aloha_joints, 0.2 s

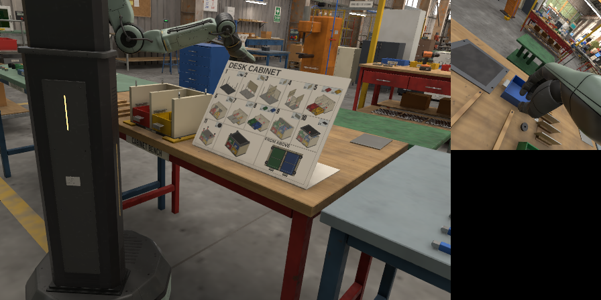R joints 85 14 94 27 -79 -42, 237 -537 1008, 4 -2 -100, 75 -66 4, 15, tips 20 39 149, 31 73 150, 8 73 150, -13 48 80. Torso joints 836. Base. Camera -1201 -480 1233, 94 -1 -34, 1 -100 6
[1.481, 0.236, 1.645, 0.475, -1.375, -0.734, 0.13, 0.020, 0.039, 0.149, 0.031, 0.073, 0.150, 0.008, 0.073, 0.150, -0.013, 0.048, 0.080, 0.836, 0.000, 0.000, 0.000]

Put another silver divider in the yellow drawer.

[1.563, 0.326, 1.494, 0.513, -1.351, -0.833, 0.13, 0.020, 0.039, 0.149, 0.031, 0.073, 0.150, 0.008, 0.073, 0.150, -0.013, 0.048, 0.080, 0.836, 0.000, 0.000, 0.000]
